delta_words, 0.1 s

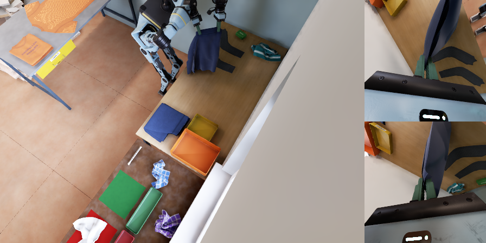R 90 1253 1241, 33 88 -33, -7 37 93, 7. L 228 1253 1264, 1 92 -40, -22 39 89, 6. Base. Camera 1725, -3 92 39, 100 3 0

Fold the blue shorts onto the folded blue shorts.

R up 6 near 11 tipnear 3 ccw 6 close 1 L left 2 up 6 away 4 tipnear 2 ccw 6 close 2 B500500500
